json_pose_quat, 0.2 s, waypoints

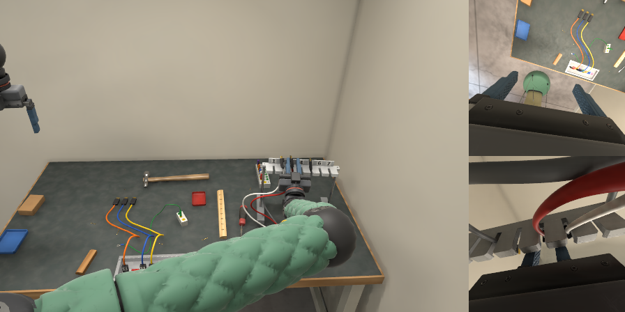R 851 -898 277, 92 -20 33, 21 98 0, 26. L 758 -31 525, 0 0 -100, 0 -100 0, 110. Camera -152 -491 1003, 82 -15 -56, -16 -99 3
{"right": {"position": [0.851, -0.898, 0.277], "rotation": [0.811, 0.062, 0.575, -0.086], "gripper": 0.026}, "left": {"position": [0.758, -0.031, 0.525], "rotation": [0.001, -1.000, 0.000, 0.001], "gripper": 0.110}}

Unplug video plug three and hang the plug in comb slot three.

{"right": {"position": [0.848, -0.897, 0.277], "rotation": [0.811, 0.063, 0.575, -0.086]}, "left": {"rotation": [0.001, -1.000, 0.000, 0.002]}}
